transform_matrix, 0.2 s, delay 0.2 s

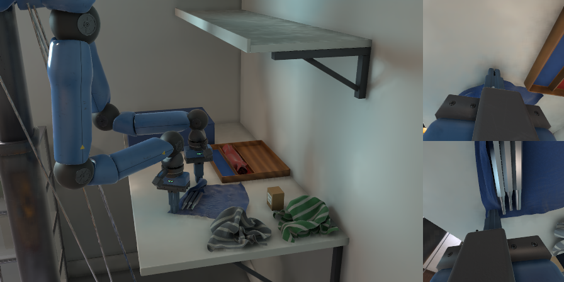R 320 -94 13, 0 0 -100, 84 -54 0, 0. L 449 75 22, 0 0 -100, 100 -7 0, 2. Base. Camera 65 -1323 709, 28 89 -35, 95 -30 -1
right matrix: 0.542 0.840 0.000 0.320 0.840 -0.542 0.005 -0.094 0.004 -0.002 -1.000 0.013; gripper: 0.000
left matrix: 0.075 0.997 0.001 0.449 0.997 -0.075 0.001 0.075 0.001 0.001 -1.000 0.022; gripper: 0.002
base: 0.000 0.000 0.000

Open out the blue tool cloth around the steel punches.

right matrix: 0.541 0.841 0.000 0.320 0.841 -0.541 0.002 -0.094 0.001 -0.001 -1.000 0.010
left matrix: 0.076 0.997 0.000 0.421 0.997 -0.076 0.001 0.089 0.001 0.000 -1.000 0.023; gripper: 0.001
